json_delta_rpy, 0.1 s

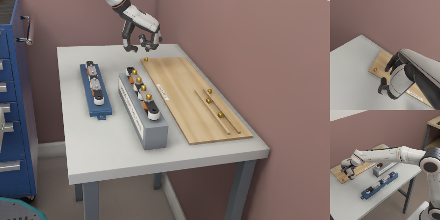R 674 260 910, 2 6 -100, 100 0 2, 12, tips 25 43 155, 24 91 157, 9 61 105, -14 57 94, -30 56 84. Base. Camera 373 -928 1392, 28 81 -51, 96 -28 8

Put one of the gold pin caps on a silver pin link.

{"arm": {"position": {"x": 8.8, "y": 9.8, "z": -8.3}, "rotation": {"roll": -1.1, "pitch": -0.2, "yaw": 0.1}}}
